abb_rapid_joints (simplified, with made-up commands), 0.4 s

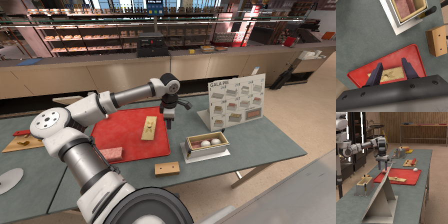R joints -35 99 79 121 76 94 28, 601 -181 1001, 0 -1 -100, -90 43 0, 52. Torso joints 643. Base. Camera 247 -31 1440, 67 -27 -69, -37 -93 0
MoveAbsJ [-35.4,99.5,79.1,121.2,76.3,93.9,28.3], v10, fine, tool0;
g_MoveTo 51.9;
Set_torso [643.2];
Set_base [0.0,0.0,0.0];

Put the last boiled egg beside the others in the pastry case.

MoveAbsJ [-44.8,96.0,81.2,113.0,81.0,95.5,54.1], v300, fine, tool0;
Set_base [-0.1,-0.1,0.0];
